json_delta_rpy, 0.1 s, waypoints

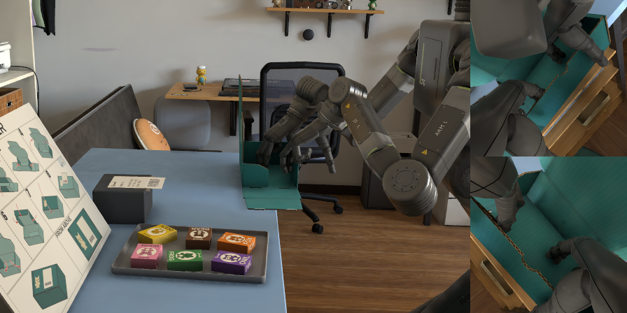R 428 -59 881, -8 -3 -100, 94 33 -8, 83, tips 15 -3 125, 24 96 126, 6 94 125, -10 41 60, -22 40 54. L 363 62 909, -9 2 -100, -95 28 10, 96, tips 15 12 123, 23 -101 125, 6 -106 125, -10 -40 66, -21 -39 60. Base. Camera 517 1486 1341, 2 -96 -27, -100 -3 3

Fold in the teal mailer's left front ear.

{"right": {"position": {"x": -2.2, "y": -1.4, "z": -12.4}, "rotation": {"roll": -1.3, "pitch": 2.9, "yaw": -0.2}, "grip": 0.76, "thumb": {"thumb_x": -0.4, "thumb_y": 6.0, "thumb_z": 1.2}, "index": {"index_x": 0.0, "index_y": -1.5, "index_z": 0.0}, "middle": {"middle_x": 0.0, "middle_y": -3.5, "middle_z": 0.9}, "ring": {"ring_x": 0.0, "ring_y": 1.0, "ring_z": -3.0}, "little": {"little_x": 0.8, "little_y": 0.8, "little_z": -0.9}}, "left": {"position": {"x": -0.5, "y": 1.2, "z": -1.5}, "rotation": {"roll": 0.5, "pitch": 0.0, "yaw": -0.5}, "grip": 0.90, "thumb": {"thumb_x": 0.0, "thumb_y": 0.1, "thumb_z": 0.0}, "index": {"index_x": 1.4, "index_y": 8.5, "index_z": 1.5}, "middle": {"middle_x": -0.2, "middle_y": -0.6, "middle_z": -0.8}, "ring": {"ring_x": -0.3, "ring_y": -0.1, "ring_z": 0.7}, "little": {"little_x": -0.4, "little_y": -0.1, "little_z": -0.1}}, "base": {"forward": -0.1, "left": 0.0, "turn_left": 0.0}}
